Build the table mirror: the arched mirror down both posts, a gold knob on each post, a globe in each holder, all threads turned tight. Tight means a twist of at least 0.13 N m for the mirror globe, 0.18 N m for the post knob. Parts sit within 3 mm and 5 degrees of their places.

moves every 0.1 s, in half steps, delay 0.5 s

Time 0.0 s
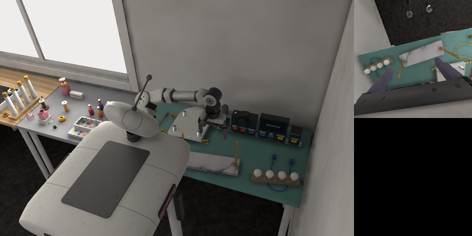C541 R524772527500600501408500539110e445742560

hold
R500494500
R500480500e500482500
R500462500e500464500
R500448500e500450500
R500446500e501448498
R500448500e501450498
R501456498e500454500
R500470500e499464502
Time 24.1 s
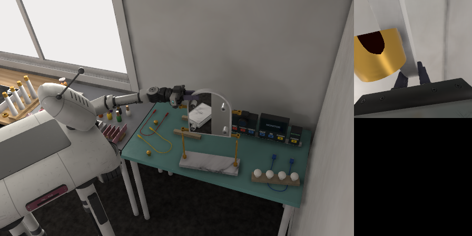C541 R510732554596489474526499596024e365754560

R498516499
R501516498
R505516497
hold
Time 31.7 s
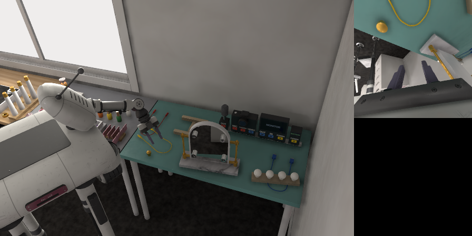C541 R445820568533586462588487546045e352741548

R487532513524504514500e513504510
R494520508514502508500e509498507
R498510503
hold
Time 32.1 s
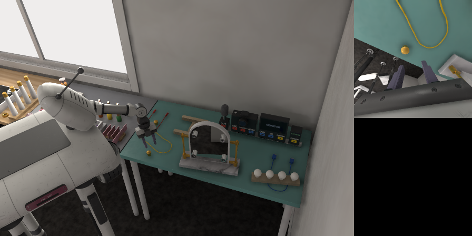C541 R436831572511598485592496540045e352742549

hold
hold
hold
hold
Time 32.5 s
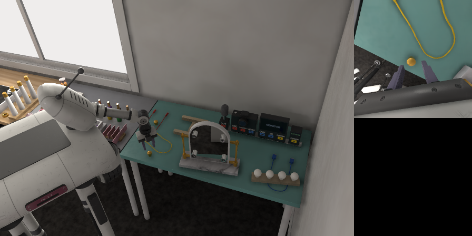C541 R434837574501600500593499538045e354744551

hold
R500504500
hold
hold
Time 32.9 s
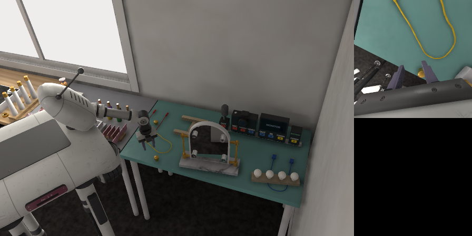C541 R434837574501600500593499538045e354744551

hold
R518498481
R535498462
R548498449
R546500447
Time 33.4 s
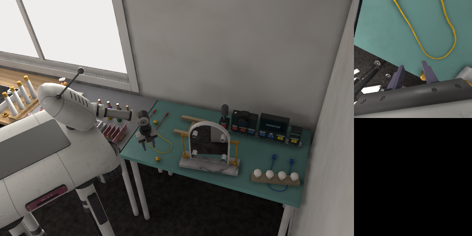C541 R434837574501600500593499538045e354744551

R538498458
R526498470
R513500487
R505500494
R500500500499500502500
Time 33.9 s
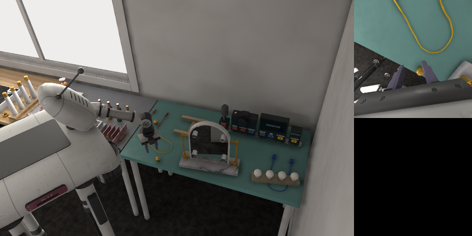C541 R440837568501600500593499538045e358743553

hold
hold
hold
R502518497
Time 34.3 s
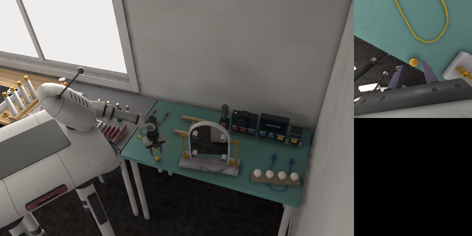C541 R446837562501600501593499538045e363743556

R503538492
R505552491
R504552495
R502540497
